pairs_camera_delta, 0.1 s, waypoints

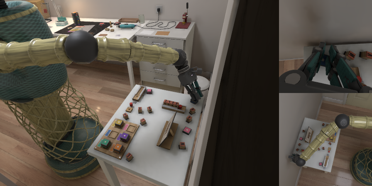R 310 14 898, 49 85 19, -69 51 -51, 13. Base. Camera 1427, -10 -76 -64

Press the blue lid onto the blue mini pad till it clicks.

position x=+0 y=+0 z=+1 rotation rx=+0.0 ry=-0.1 rz=+0.4 | base forward=+0 left=+0 turn_left=+0.0
